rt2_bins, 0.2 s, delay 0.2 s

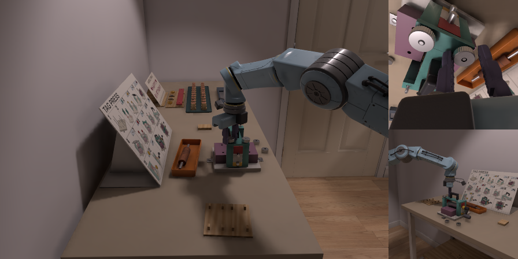R 759 26 120, -1 1 -100, -8 100 1, 30. Base. Camera 127 605 529, 76 -51 -41, -57 -82 -3

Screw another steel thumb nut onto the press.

0 131 129 128 128 127 205 148 128 128 128
